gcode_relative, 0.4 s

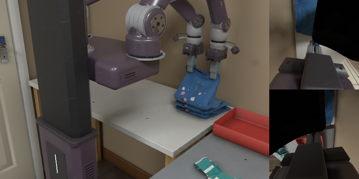R 471 -234 187, -2 0 -100, 100 0 -2, 8. L 475 -112 189, -1 1 -100, -100 1 1, 8. Base. Camera -647 -812 624, 67 63 -38, 69 -73 0

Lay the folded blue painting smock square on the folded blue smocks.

T1 G91 G1 X4.6 Y0.3 Z-2.5 A-0.3 B-0.3 C0.0 S5.7
T2 G91 G1 X4.1 Y-0.3 Z-3.3 A0.0 B0.0 C0.0 S0.0
